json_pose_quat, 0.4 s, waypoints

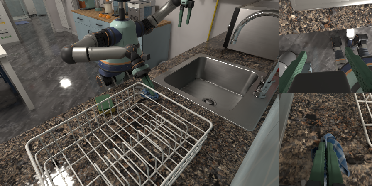R 579 -266 933, 74 -5 -67, -8 -100 -2, 3. L 372 250 1119, -1 0 -100, 0 -100 0, 80. Camera 957 -718 1380, -58 55 -61, 69 72 -1
{"right": {"position": [0.579, -0.266, 0.933], "rotation": [0.008, 0.914, -0.039, 0.404], "gripper": 0.003}, "left": {"position": [0.372, 0.250, 1.119], "rotation": [0.001, 1.000, -0.001, -0.006], "gripper": 0.080}}

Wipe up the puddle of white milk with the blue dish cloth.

{"right": {"position": [0.584, -0.266, 0.930], "rotation": [0.008, 0.913, -0.039, 0.405], "gripper": 0.006}, "left": {"rotation": [0.000, 1.000, 0.000, 0.001]}}
